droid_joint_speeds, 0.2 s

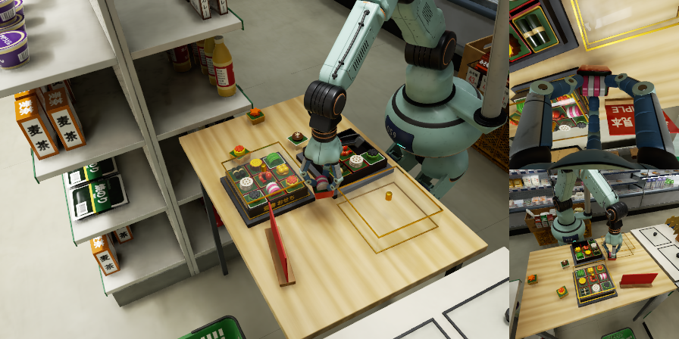R joints -24 26 89 -5 55 -16, 479 222 118, 2 1 -100, 73 69 2, 34, tips 0 -26 146, 22 13 146, -20 11 145. Torso joints 227. Base. Camera 914 929 927, -25 -70 -67, -91 41 -10

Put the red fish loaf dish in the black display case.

[0.05, -0.62, 0.86, -0.01, -0.24, 1.15, 0.86, 0.000, 0.010, 0.000, -0.010, -0.010, -0.005, 0.008, -0.007, -0.003, 0.000, 0.000, 0.000, 0.00]
